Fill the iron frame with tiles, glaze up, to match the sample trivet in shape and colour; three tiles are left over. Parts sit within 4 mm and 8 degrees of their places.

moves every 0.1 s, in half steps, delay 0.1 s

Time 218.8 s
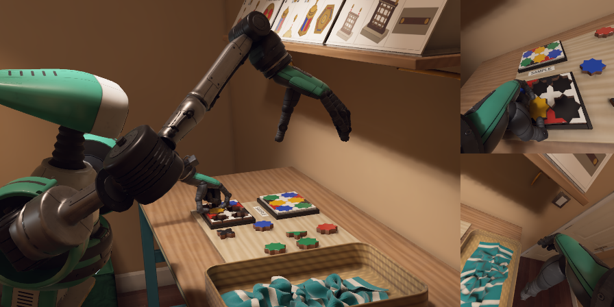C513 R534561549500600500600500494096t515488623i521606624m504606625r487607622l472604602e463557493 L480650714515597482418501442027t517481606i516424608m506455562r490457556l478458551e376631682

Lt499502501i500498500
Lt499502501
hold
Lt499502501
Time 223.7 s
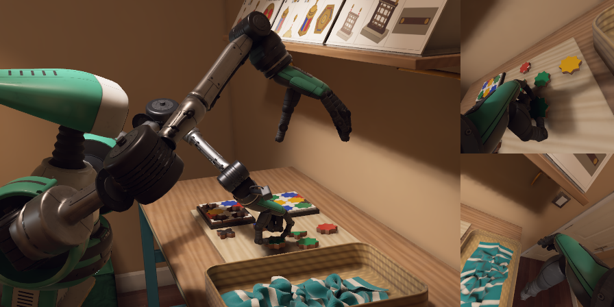C513 R534561548500600500600500494096t515488623i521606624m504606625r487607622l472604602e463557493 L518649642500600500419500441026t516481607i516425608m506456567r490460559l479461554e448574693

L468476561m500500497r500499498l500499498
L463488576
L460496582
L456500585m500499499r500498499l500499499
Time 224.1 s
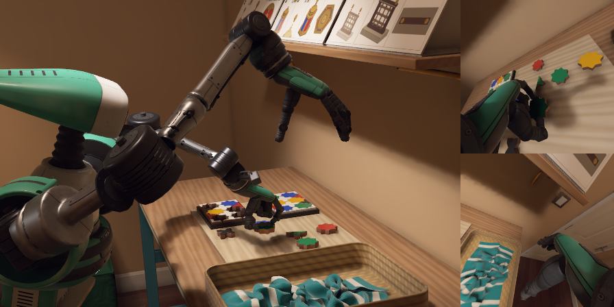C513 R534561549500600500600500494096t515488623i521606624m504606625r487607622l472604602e463557493 L512643655500600500419500441026t516481607i516425608m507456564r490459557l478460552e431586702

L456500585e400624496
L457500587e405600482
L455502589e414580473
L455502589e421562469
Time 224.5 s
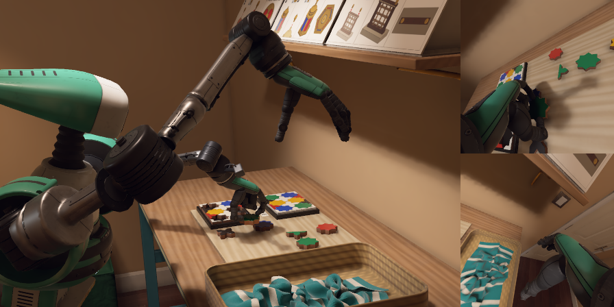C513 R534561549500600500600500494096t515488623i521606624m504606625r487607622l472604602e463557493 L503643674500600499419500441026t516481607i516425608m506455563r490458556l478459551e409612701

L455500589e429548468
L457500589e440534470
L457500587500500500500e448526471
L457500587e457522473
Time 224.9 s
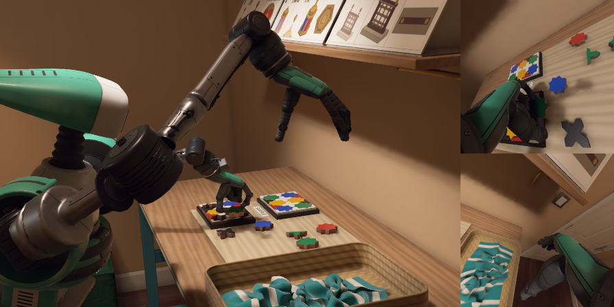C513 R534561549500600500600500494096t515488623i521606624m504606625r487607622l472604602e463557493 L493643693500600500419500441026t516481607i516425608m506455563r490458556l478459551e394624694

L457500587e463516476
L457500587
L458500585
L461506578
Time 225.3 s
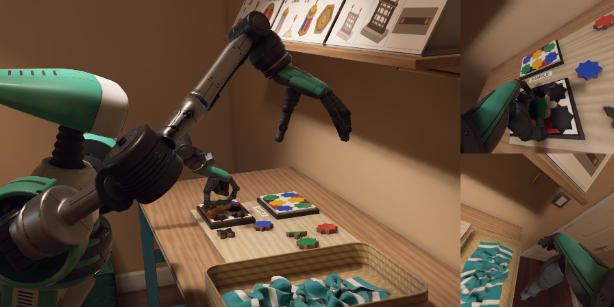C513 R534561549500600500600500494096t515488623i521606624m504606625r487607622l472604602e463556493 L484643713500600499419500441026t516481607i516425608m506455563r490458556l478459551e385628689

L467510567
L474514549
L482514534
L491510518
